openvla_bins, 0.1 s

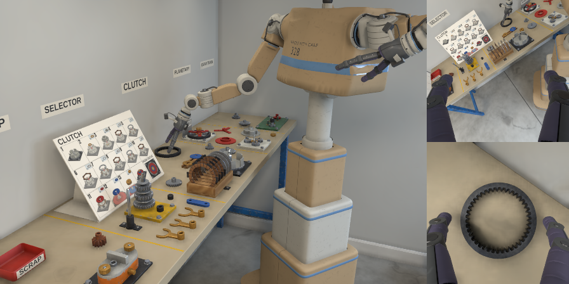R -215 15 1848, -48 86 20, -17 -32 93, 126, tips 0 -75 146, 0 74 146. L 399 -197 1098, -67 34 66, 73 10 68, 126, tips 0 75 146, 0 -74 147. Base. Camera 1511, 0 -95 -32

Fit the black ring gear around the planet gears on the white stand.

127 134 130 128 128 128 255 128 133 128 128 124 128 128 128 128 128 128 128 255 128 128 128 128 128 128 128 128 128
